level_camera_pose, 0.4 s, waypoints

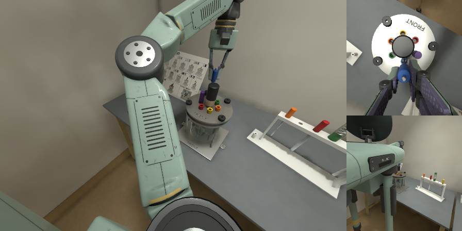R 163 242 477, -3 99 -17, -98 0 21, 17. Base. Head 22 45. Camera 1351, 0 70 71, 100 0 0
R541560369497599483402500521017 B500500500 E500500

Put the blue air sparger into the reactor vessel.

R541567369495599484405500531000
